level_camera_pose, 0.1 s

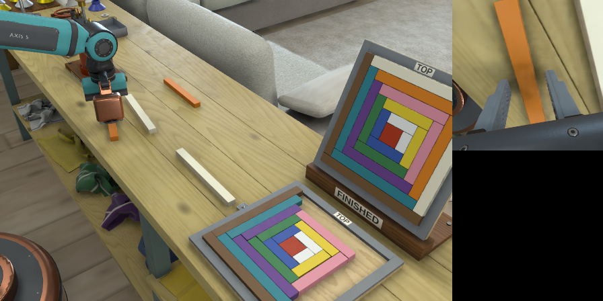R -330 694 1091, 0 100 0, 96 0 29, 43. Base. Camera 719, -1 60 80, 100 1 0
R417673523500600500596500529043 B500500500

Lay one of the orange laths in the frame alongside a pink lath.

R417674523
